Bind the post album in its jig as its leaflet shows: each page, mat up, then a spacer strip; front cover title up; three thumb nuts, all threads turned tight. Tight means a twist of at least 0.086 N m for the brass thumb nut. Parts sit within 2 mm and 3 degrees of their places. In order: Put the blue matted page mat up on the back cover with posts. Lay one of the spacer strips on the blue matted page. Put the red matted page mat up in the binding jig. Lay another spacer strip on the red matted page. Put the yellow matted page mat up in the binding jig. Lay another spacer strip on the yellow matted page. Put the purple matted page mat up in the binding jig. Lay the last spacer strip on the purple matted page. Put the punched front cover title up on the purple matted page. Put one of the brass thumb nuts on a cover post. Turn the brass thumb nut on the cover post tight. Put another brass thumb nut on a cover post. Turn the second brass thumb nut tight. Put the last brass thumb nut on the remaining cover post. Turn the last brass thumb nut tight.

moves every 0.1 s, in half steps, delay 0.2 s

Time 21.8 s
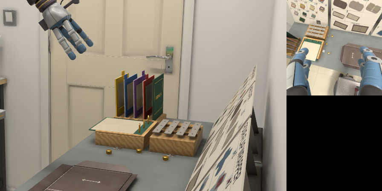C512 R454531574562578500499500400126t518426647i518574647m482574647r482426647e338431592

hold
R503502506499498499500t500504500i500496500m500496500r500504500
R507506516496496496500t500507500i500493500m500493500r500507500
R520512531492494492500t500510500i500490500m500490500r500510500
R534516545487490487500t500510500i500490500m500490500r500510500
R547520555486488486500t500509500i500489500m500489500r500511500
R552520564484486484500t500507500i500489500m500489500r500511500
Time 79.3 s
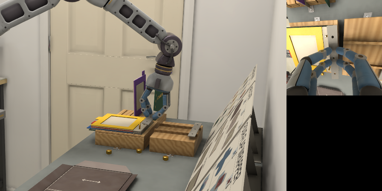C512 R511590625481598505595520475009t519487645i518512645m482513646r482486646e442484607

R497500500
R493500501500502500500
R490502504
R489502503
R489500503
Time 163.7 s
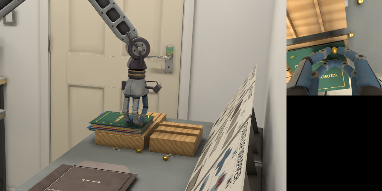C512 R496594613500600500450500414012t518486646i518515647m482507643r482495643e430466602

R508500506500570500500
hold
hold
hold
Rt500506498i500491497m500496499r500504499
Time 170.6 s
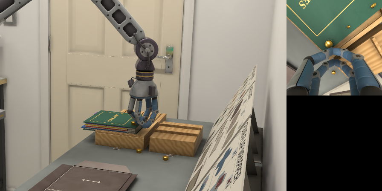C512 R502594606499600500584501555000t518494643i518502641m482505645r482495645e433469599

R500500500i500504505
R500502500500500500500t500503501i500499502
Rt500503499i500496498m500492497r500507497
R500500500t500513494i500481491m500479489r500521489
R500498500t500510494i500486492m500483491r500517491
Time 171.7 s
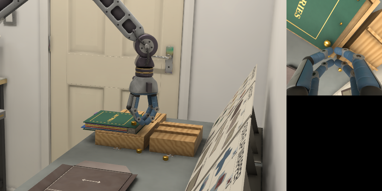C512 R502590606500600500592500538006t518488646i518510645m482510646r482490646e431466598

R476504504500542500500r500499500
R477504503500540500500
R483502503500532500500t500501500m500499500
R489502503500522500500
R494502503500512500500
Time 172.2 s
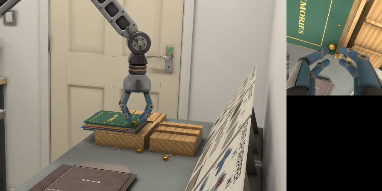C512 R496589607500600500600500505024t518480646i518520647m482520647r482480647e428463599

R497500500
hold
hold
R500506500
R500510500
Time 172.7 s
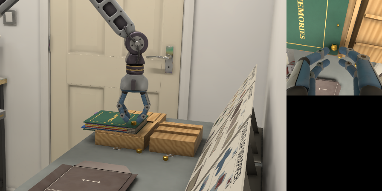C512 R494589607500600500600500494023t518481646i518520647m482519647r482480647e427462599

R500516500
R500518500
R500516500
R500510500
R500506500
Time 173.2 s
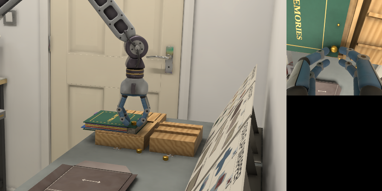C512 R494593607500600500600500495023t518481646i518520647m482519647r482480647e429464599

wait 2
Rt500501500i500498500m500498500r500502500
Rt500504500i500495500m500495500r500505500
Rm500495500r500505500
Rt500504500i500495500m500495500r500505500
Rt500504500i500495500m500496500r500505500
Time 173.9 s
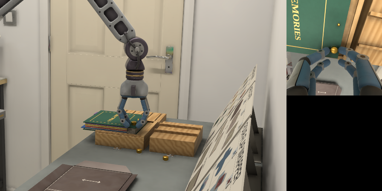C512 R494594607500600500600500495021t518482646i518518647m482518647r482481647e429464599

Rt500502500i500496499m500497499r500504499
Rt500506498i500490496m500491496r500509496
Rt500510495i500484492m500486493r500513493
Rt500511495i500483492m500487494r500513494
Rt500512495i500482493m500490496r500510496
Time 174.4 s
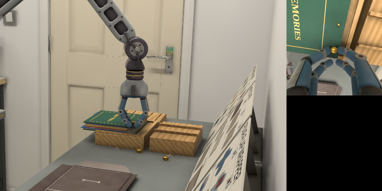C512 R494594607500600500600500495013t518485647i518515647m482509645r482491645e429464599

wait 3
R503500500
R506500500
R511500497
R516500496
R518500496500500500500i500485493
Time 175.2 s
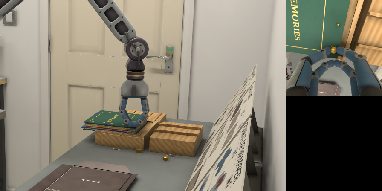C512 R495594607500600500600500495012t518485647i518513646m482506644r482494644e429465599

R516500496
R513500496
R511500497500500500500
R508500497
R506500497
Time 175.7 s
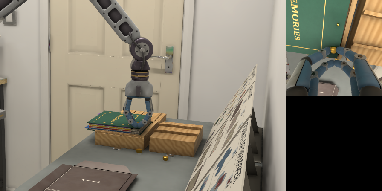C512 R499594606499600500600501495012t518485647i518513646m482506644r482494644e431467598

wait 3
Rt500521490i500475487m500481490r500519490
Rt500530483i500463476m500470479r500530479
R500500500500506500500t500531482i500462475m500469478r500531478
R499500501500514500500i500461474m500469478r500531478
R497498500500520500500
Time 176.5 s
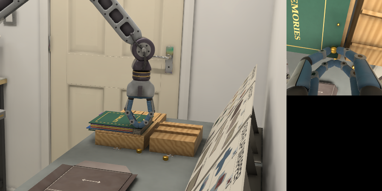C512 R500594606499600500600501495011t518486646i518513646m482505643r482495643e432467598

R497498500500522500500
R497500500500518500500
hold
hold
R499498501500514500500
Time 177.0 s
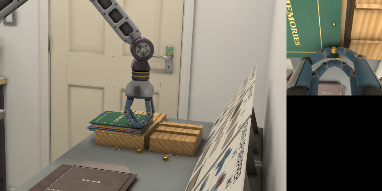C512 R499594606499600500598501479011t518486646i518513646m482504643r482495643e432467598

R496498501500528500500
R496500501500534500500
R496498501500532500500
R496498501500520500500
hold
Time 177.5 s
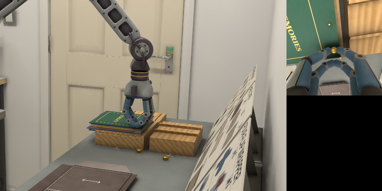C512 R498594606499600500592500460011t518486646i518513646m482504643r482495643e431467599

hold
hold
hold
R499498501500514500500
R497498503500528500500
R497498503500532500500
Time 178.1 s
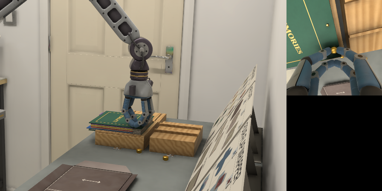C512 R498594606499600499589500454011t518486646i518513646m482504643r482495643e431466599

R497498503500530500500
R497498503500520500500
hold
hold
hold
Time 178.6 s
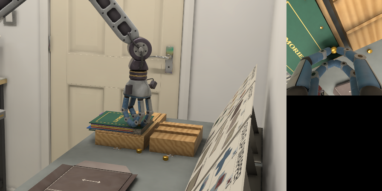C512 R497594607499600499575500434011t518486646i518513646m482504643r482495643e431466599

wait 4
R499498501501512499500
R497498503501522499500
R497498503500526500500
R499498504500526500500
R500498503500516500500
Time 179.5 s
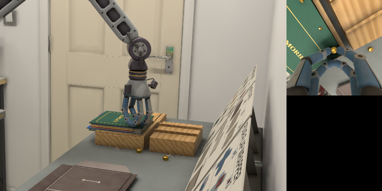C512 R497594607500600500570500429011t518486646i518513646m482504643r482495643e430466599

hold
R500498500
hold
R500498500500504500500
R499498501500512500500
R497498503500522500500
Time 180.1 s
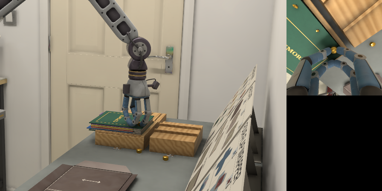C512 R496594608499600499561500421011t518486646i518513646m482504643r482495643e430466599

R497498503501526499500
R497500503501524499500
R499498501500516500500t501529483i499461474
Ri499461474
Ri499461474
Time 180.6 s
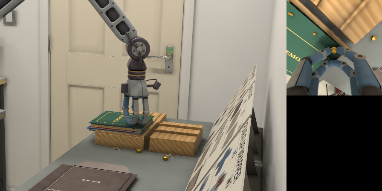C512 R496594608500600500546500411011t518486646i518513646m482504643r482495643e430465600

Ri499461474
R500498500500502500500i499461474
R500498503500512500500i498461474
R499498504500522500500i498461474
R499500504500526500500i498461474
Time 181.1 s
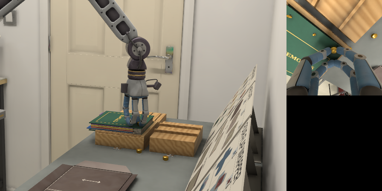C512 R496594608499600499543500410011t518486646i518513646m482504643r482495643e430465600

R499500504501526499500i498461474
R500498503501516499500i498461474
Ri498460474
Ri498460474
Ri498460474
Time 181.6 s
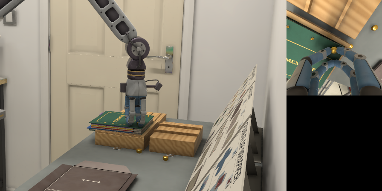C512 R495594609500600500525500403011t518486646i518513646m482504643r482495643e430465600

R500498500500502500500i498460474
R499498501500512500500i498460474
R500498503500522500500i498461474
R500498503500526500500i498461474
R500500503500524500500i498461474
R500498503500516500500i498461474
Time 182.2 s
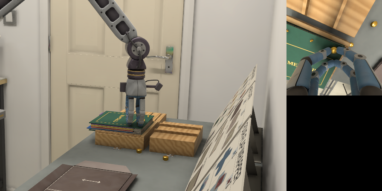C512 R495594610499600499515500401011t518486646i518513646m482504643r482495643e430465600

Ri498461474
R500498500i498460474
Ri498460474
R500498500500502500500i498460474
R499498501500512500500i498461474
R500498503501522499500i498461474
R500498503501526499500i498460474
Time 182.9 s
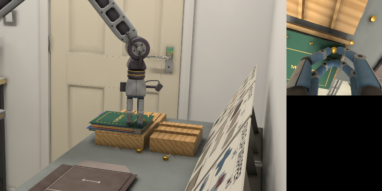C512 R495594610499600499505499400011t518486646i518513646m482504643r482495643e430465601

R500498503500524500500i498460474
R500498503500516500500i498461474
Ri498461474
Ri498460474
Ri498460474
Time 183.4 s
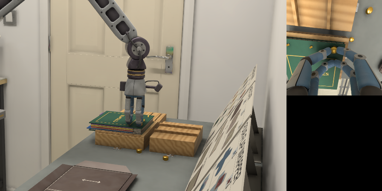C512 R495594611499600500486500401011t518486646i518513646m482504643r482495643e430465601

R500500500500502500500i498460474
R501500501500512500500i498460474
R501498504500520500500i498460474
R500498503500514500500i498461474
R500498500500506500500i498460474
Ri498460474
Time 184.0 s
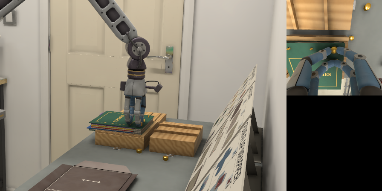C512 R495594611499600500477500403011t518486646i518513646m482504643r482495643e430465601

Ri498460474
Ri498460474
R501498501500510500500i498460474
R503498503500518500500i497460474
Ri497460474
Ri497460474
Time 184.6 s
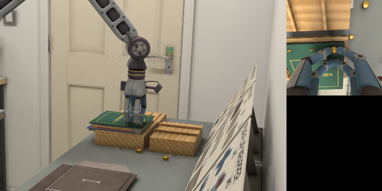C512 R495594611499600500472499404011t518486646i518513646m482504643r482495643e430465601

R500498500i497460474
Ri497460474
Rt501523488i498469482m500476485r500524485
Rt500508497i499488496m500491496r500509496
Rt500499500i500500501m500500501r500500501
Ri500501500m500501500r500499500
hold
Rt500500499i500500499m500500499r500500499
Rt500498499i500502499m500502499r500498499
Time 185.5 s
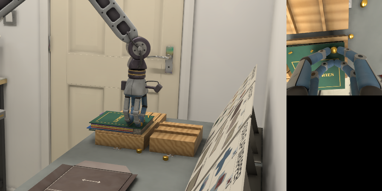C512 R496594612499600500469499405015t517484646i518515647m482507644r482493644e430465601

Rt500497500i500502499
Rt500497500i500502499r500498500
Ri500502500m500505501r500495501
Rt501500500m500508502r500493502
Rt501501501m500508503r500492503
Rm500507502
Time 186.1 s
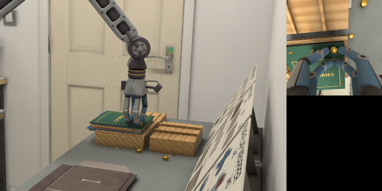C512 R496594612499600500469499405021t518481646i518518646m482509643r482490643e430465601

Rt500500501r500496502
Rm500503501
hold
Rr500499500
hold
R500502500
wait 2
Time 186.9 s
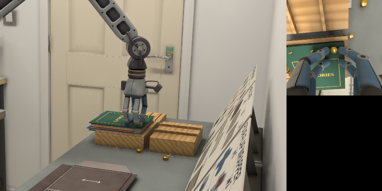C512 R496594612499600500469499405021t518481647i518518646m482519647r482481647e430465601

hold
hold
R500494500
R500486497500496500500
R501478490501484499500
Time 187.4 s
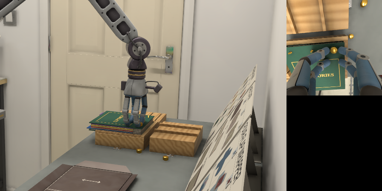C512 R496594612499600500469499405021t518481647i518518646m482519647r482481647e430466601

R503472480500468497500
R507472465500446497500
R511478449500426497500
R513488436499416496500
R511498432497412497500
